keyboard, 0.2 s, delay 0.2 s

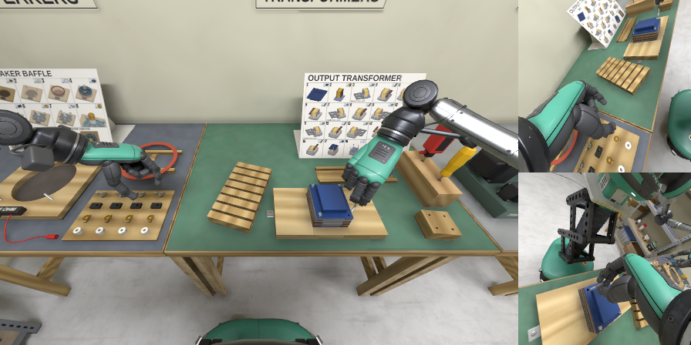R 236 365 264, -2 100 -1, -71 -2 -71, 1, tips 15 39 124, 24 56 125, 6 53 125, -10 41 63, -21 39 57. L -265 350 280, 12 99 -12, -70 -1 -71, 26, tips 15 -18 125, 15 -75 126, 6 -43 74, -10 -40 66, -22 -39 60. Base. Head 0 42. Camera 516, 0 73 68, 100 0 0

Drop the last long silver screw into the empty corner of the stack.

R> d1 f6 x1 L> x1
